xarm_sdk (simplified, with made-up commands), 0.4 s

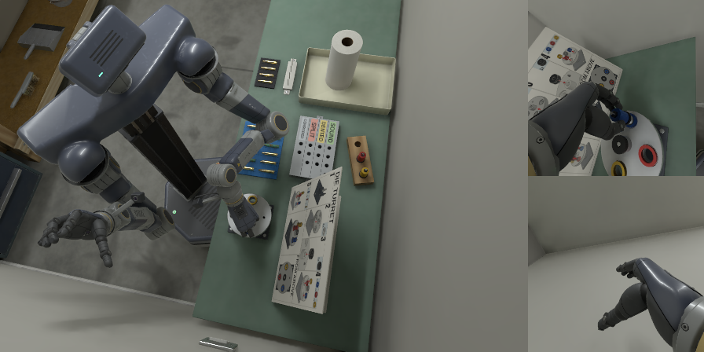R 350 -304 616, 82 -26 50, -52 -1 85, 96, tips 15 -12 123, 21 106 124, 4 106 125, -13 107 122, -28 104 102. L 444 -36 131, 0 0 -100, -94 34 0, 19, tips 15 -30 124, 24 -63 125, 6 -64 125, -10 -43 56, -22 -42 51. Base. Camera 700 -117 1271, -26 21 -94, 75 66 -6
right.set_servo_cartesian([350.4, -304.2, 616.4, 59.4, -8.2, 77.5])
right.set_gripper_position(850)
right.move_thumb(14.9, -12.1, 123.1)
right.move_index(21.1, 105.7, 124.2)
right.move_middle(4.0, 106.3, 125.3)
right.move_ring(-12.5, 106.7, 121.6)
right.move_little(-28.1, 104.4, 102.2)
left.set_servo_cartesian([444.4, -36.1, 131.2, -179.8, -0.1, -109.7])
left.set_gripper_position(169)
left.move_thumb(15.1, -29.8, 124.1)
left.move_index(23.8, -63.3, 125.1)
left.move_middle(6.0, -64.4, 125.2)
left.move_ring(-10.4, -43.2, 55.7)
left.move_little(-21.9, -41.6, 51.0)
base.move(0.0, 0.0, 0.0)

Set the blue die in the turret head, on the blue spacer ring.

right.set_servo_cartesian([350.3, -304.3, 616.5, 59.4, -8.2, 77.5])
right.move_thumb(14.9, -12.0, 123.1)
right.move_ring(-12.6, 106.7, 121.6)
left.set_servo_cartesian([444.5, -36.7, 119.2, -179.7, -0.1, -109.7])
left.set_gripper_position(34)
left.move_thumb(16.2, -42.7, 120.3)
left.move_index(22.4, -56.9, 123.3)
left.move_middle(5.8, -57.8, 122.4)
left.move_ring(-10.6, -42.9, 55.7)
left.move_little(-21.1, -40.7, 51.7)
base.move(0.0, 0.1, 0.0)
